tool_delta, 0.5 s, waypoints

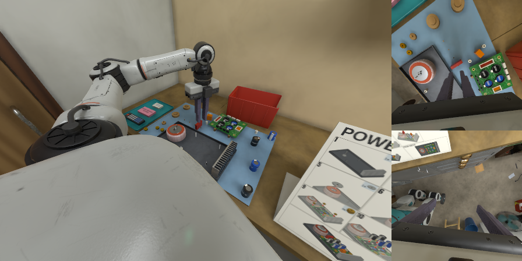R 396 223 -324, 0 100 0, 54 0 -84, 128. L 25 357 481, 0 100 -1, 86 1 51, 22. Base. Head 58 42. Camera 440, 0 67 74, 100 0 0

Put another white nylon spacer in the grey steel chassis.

R500500500 L527552518498501481500 B500500500 E499500
